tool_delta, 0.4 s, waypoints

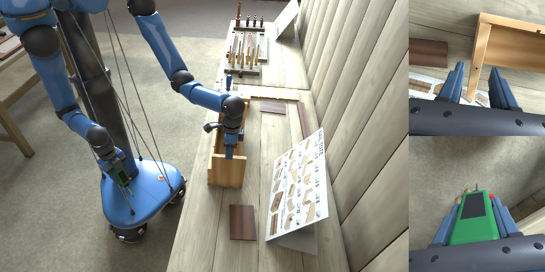R -351 881 672, 17 98 -6, 65 -7 75, 46. L 94 767 703, 0 100 0, 13 0 99, 40. Base. Camera 993, 0 69 72, 100 1 0

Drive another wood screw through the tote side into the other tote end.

R504486490509506496490 L500500500 B500500500
